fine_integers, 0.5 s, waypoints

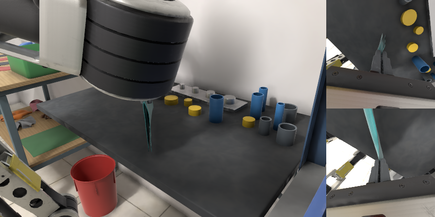R 385 -90 139, 0 0 -100, 95 -32 0, 2. L 447 92 140, 0 0 -100, 95 -32 0, 2. Base. Camera 240 -572 335, 32 85 -41, 93 -37 -4
38516,-8968,13916,-25460,-18365,13,230,44705,9157,13991,25467,18364,2,241,0,0,0

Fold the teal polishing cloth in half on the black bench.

38518,-8979,13919,-25468,-18357,16,0,44707,9161,13991,25476,18353,7,0,-1,3,2
